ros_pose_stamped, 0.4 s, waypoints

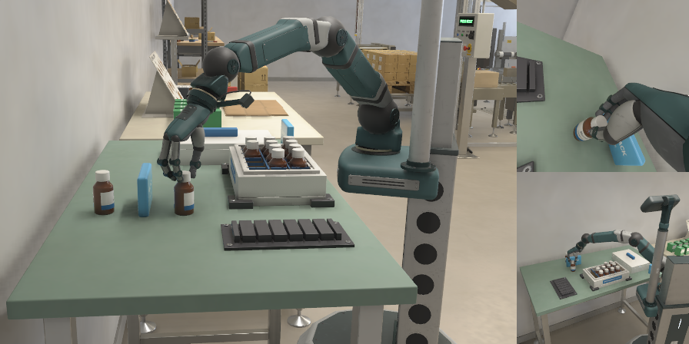R 396 645 84, 0 0 -100, 48 88 0, 21, tips 15 28 124, 21 62 126, 4 65 125. Base. Camera -35 1716 393, 24 -94 -26, -97 -26 2
pose: {position: {x: 0.3959, y: 0.6449, z: 0.0845}, orientation: {x: 0.247, y: 0.969, z: 0.000, w: 0.001}}
gripper: {position: 0.0210}
thumb: {thumb_x: 0.0150, thumb_y: 0.0276, thumb_z: 0.1243}
index: {index_x: 0.0211, index_y: 0.0624, index_z: 0.1259}
middle: {middle_x: 0.0040, middle_y: 0.0647, middle_z: 0.1252}
base: {forward: 0.0000, left: 0.0000, turn_left: 0.000}

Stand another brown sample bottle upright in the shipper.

pose: {position: {x: 0.3932, y: 0.6383, z: 0.1192}, orientation: {x: 0.247, y: 0.969, z: 0.000, w: 0.000}}
gripper: {position: 0.0053}
thumb: {thumb_x: 0.0160, thumb_y: 0.0393, thumb_z: 0.1214}
index: {index_x: 0.0207, index_y: 0.0536, index_z: 0.1234}
middle: {middle_x: 0.0041, middle_y: 0.0614, middle_z: 0.1244}
